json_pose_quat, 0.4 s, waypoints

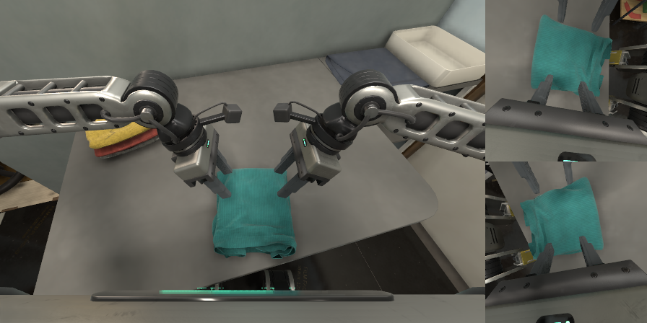R 312 -83 877, -12 41 -91, 99 0 -13, 50. L 310 36 877, -11 -41 -90, -99 0 12, 50. Base. Head 0 56. Camera 111 0 1246, 56 0 -83, 0 -100 0
{"right": {"position": [0.312, -0.083, 0.877], "rotation": [0.192, -0.700, -0.680, -0.102], "gripper": 0.050}, "left": {"position": [0.310, 0.036, 0.877], "rotation": [0.190, 0.699, -0.681, 0.106], "gripper": 0.050}, "base": [0.000, 0.000, 0.000], "head": [-0.001, 0.980]}

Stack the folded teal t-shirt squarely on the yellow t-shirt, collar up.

{"right": {"position": [0.374, -0.083, 0.857], "rotation": [0.178, -0.698, -0.683, -0.116]}, "left": {"position": [0.373, 0.036, 0.858], "rotation": [0.179, 0.697, -0.684, 0.118]}, "head": [-0.001, 0.978]}
